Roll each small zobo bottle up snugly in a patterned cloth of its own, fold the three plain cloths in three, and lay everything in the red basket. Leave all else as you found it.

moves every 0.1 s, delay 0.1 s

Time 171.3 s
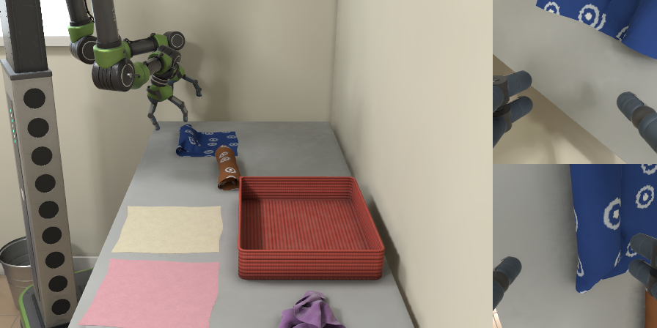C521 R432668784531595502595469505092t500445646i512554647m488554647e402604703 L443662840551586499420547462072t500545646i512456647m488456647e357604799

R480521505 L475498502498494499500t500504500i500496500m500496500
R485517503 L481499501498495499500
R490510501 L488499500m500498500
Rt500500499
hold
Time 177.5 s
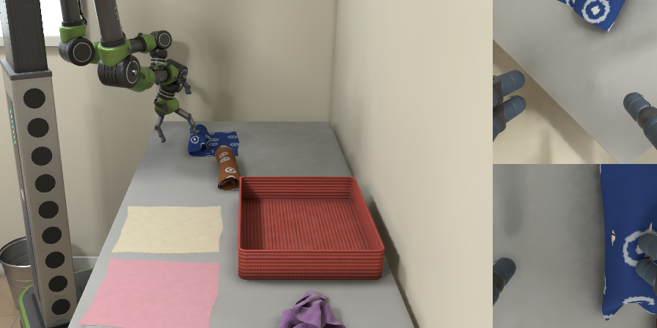C521 R438680788532595502595468504102t500441645i512560646m488560646e405603710 L433661841553585500425547454082t500550646i512451647m488451647e350604794

R515500499
R517499499i500496500m500496501
R517499499m500496501
R518499499i500495501m500496501
R517500499m500496501
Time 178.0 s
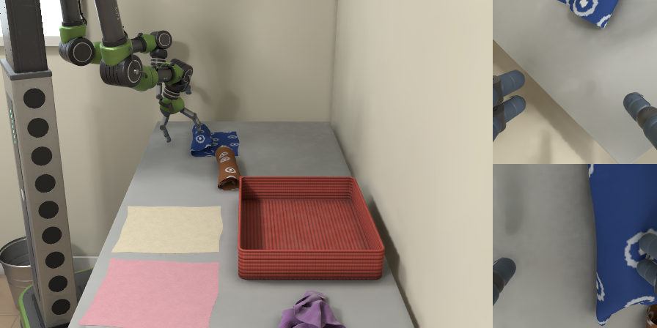C521 R444680788532595502595468504101t500441645i512559646m488559646e406603711 L433661841553585500425547454082t500550646i512451647m488451647e350604794

R518500499
R517500499
R517501499m500497501
R517502499i500497501
R517502500
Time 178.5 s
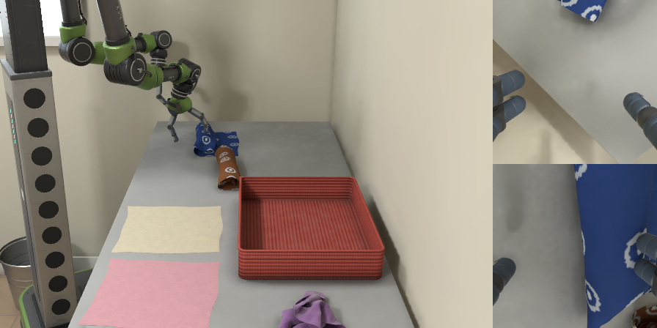C521 R451680788532595502595468504099t500441645i512557647m488557647e409602714 L433661841553585500425547454082t500550646i512451647m488451647e350604794

R517502500i500498501
R517503500
R516503500m500499500
R513503500m500502499
R509502499i500501499
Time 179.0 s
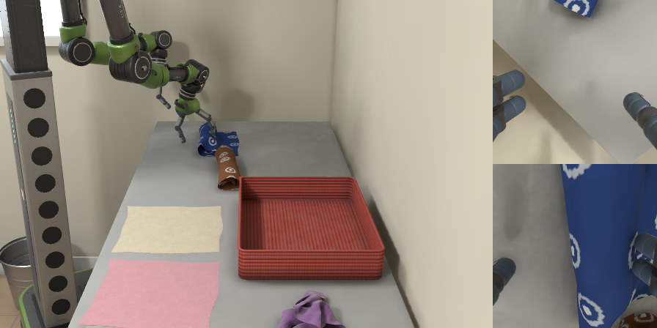C521 R457681788531595502595469504098t500441645i512556647m488556647e412601717 L433661841553585500425547454082t500550646i512451647m488451647e350604794

Ri500502499
Rm500501500
hold
Ri500501500
R500499500
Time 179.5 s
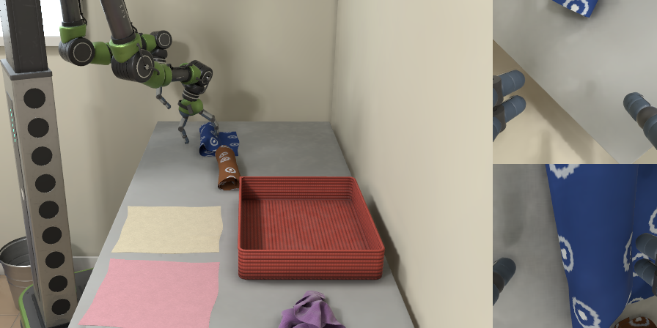C521 R460682788531595502595469504100t500441645i512558647m488558647e414600718 L433661841553585500425547454082t500550646i512451647m488451647e350604794

R500498500
R499493499500499500500
R498486499
R491483498500498500500
R483484497
R475489497
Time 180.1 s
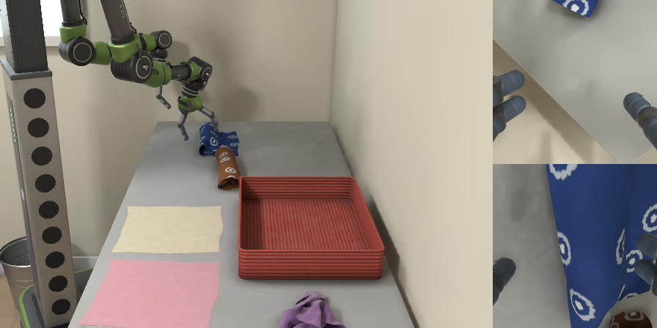C521 R459678788531595502595469505100t500441645i512558647m488558647e413601717 L433661841553585500425547454082t500550646i512451647m488451647e350604794

R471494498
R471502497
R473509498
R483515498
R493517499
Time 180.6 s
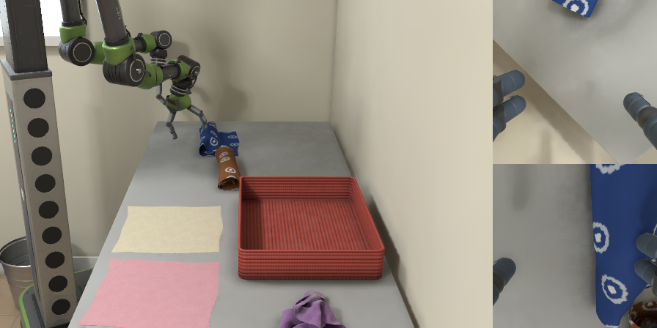C521 R448678787531595502595469506100t500441645i512558647m488558647e408602712 L433661841553585500425547454082t500550646i512451647m488451647e350604794

R502513499
R506506499
R510501499
R513498500
R516496500
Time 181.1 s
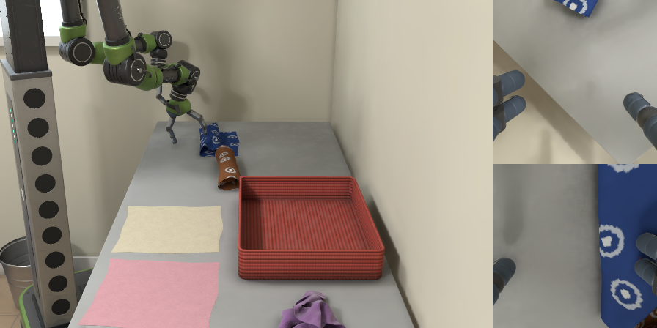C521 R449681787531595502595469506100t500441645i512558647m488558647e408602713 L433661841553585500425547454082t500550646i512451647m488451647e350604794

R516496500
R517496500
R517497500
R517498500
R517499500
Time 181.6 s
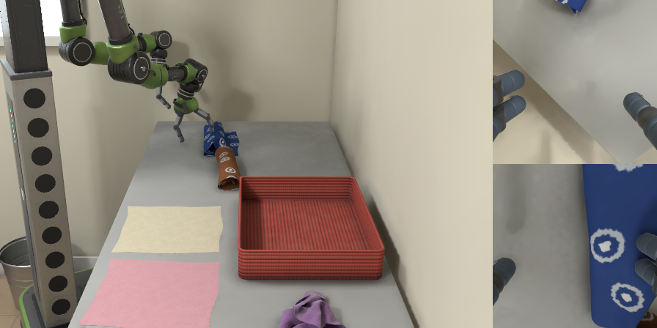C521 R455680788531595502595469506100t500441645i512558647m488558647e411601716 L433661841553585500425547454082t500550646i512451647m488451647e350604794

R518500500
R518501500
R518502500
R517503500
R517503500i500498500m500497500
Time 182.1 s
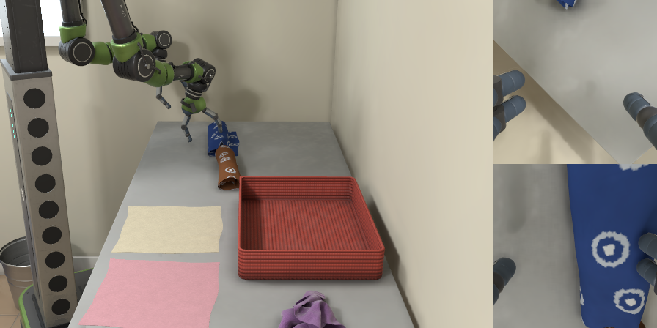C521 R463680788531595502595469506101t500441645i512559646m488560646e415600719 L433661841553585500425547454082t500550646i512451647m488451647e350604794

R516505499m500497501
R514505499i500497501m500496501
R511505499i500496501m500496501
R506504499m500495501
Ri500495501m500494501
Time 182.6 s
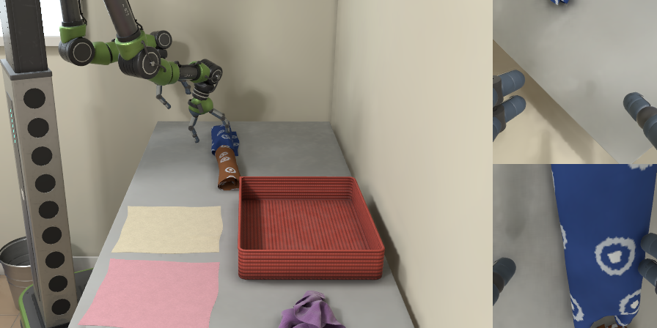C521 R469681789532595502595468506103t500441645i512561646m488561646e418598722 L433661841553585500425547454082t500550646i512451647m488451647e350604794

Ri500494501
Ri500493502m500493502
hold
Ri500493502m500493502
hold
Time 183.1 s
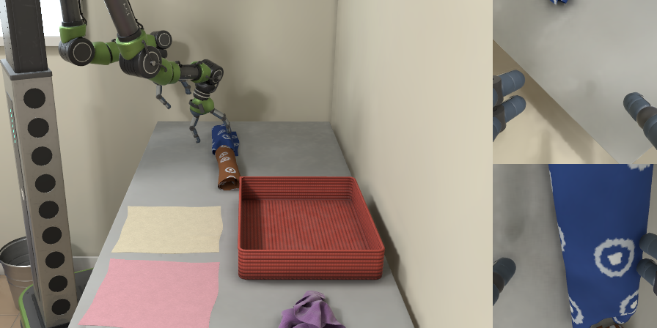C521 R470681789532595502594468506101t500441645i512560646m488559647e419598722 L433661841553585500425547454082t500550646i512451647m488451647e350604794

Ri500493501m500493501
hold
Ri500493501
hold
hold
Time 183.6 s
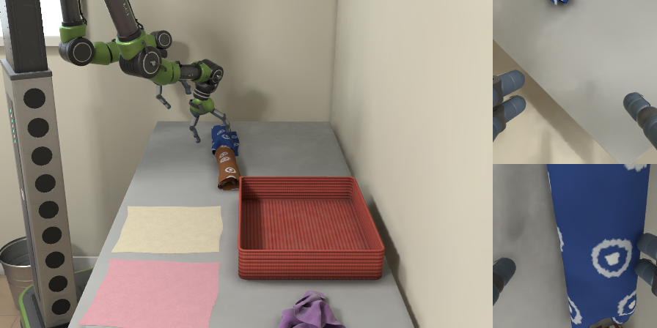C521 R470681789532595502594468506099t500441645i512558646m488558647e419598722 L433661841553585500425547454082t500550646i512451647m488451647e350604794

hold
hold
hold
Rm500496500
Rm500497500
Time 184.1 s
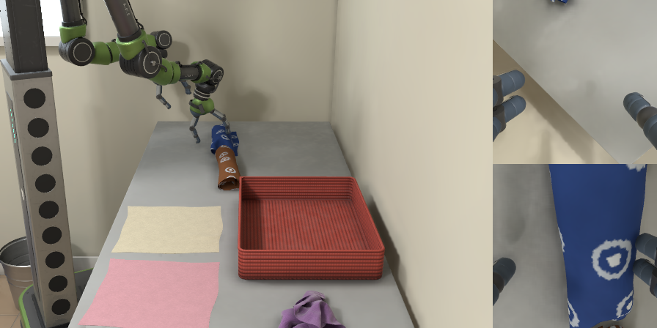C521 R470681789532595502595468506098t500441645i512557647m488556647e419598722 L433661841553585500425547454082t500550646i512451647m488451647e350604794

Ri500496501
Ri500497501m500499500
hold
Ri500498500m500501500
Ri500499500m500502500
